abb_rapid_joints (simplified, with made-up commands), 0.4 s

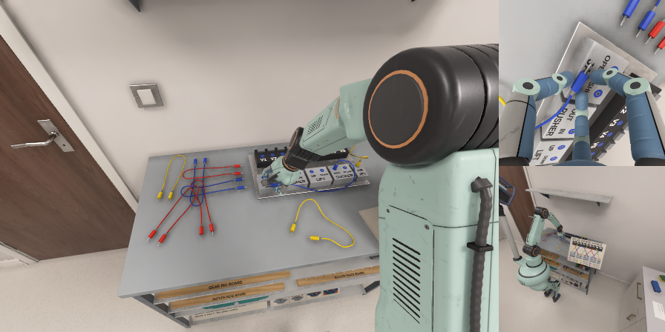R joints -2 25 111 26 22 -24, 512 61 921, 27 18 -94, 96 3 28, 24, tips 0 -19 147, 19 10 147, -17 9 146. Torso joints 274. Base. Camera 51 201 1523, 67 -7 -73, -10 -99 0
MoveAbsJ [-1.9,24.8,110.7,26.5,22.4,-24.5], v10, fine, tool0;
g_MoveTo 24.1;
Set_thumb [0.0,-19.5,146.9];
Set_index [18.9,9.9,146.8];
Set_middle [-16.8,9.5,146.3];
Set_torso [273.7];
Set_base [0.0,0.0,0.0];

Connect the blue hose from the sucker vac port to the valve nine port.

MoveAbsJ [6.2,25.8,117.2,79.4,28.8,-86.0], v600, fine, tool0;
g_MoveTo 24.0;
Set_thumb [0.0,-19.0,146.4];
Set_index [17.2,10.0,146.9];
Set_middle [-18.9,10.0,147.2];
Set_base [0.1,0.1,0.0];
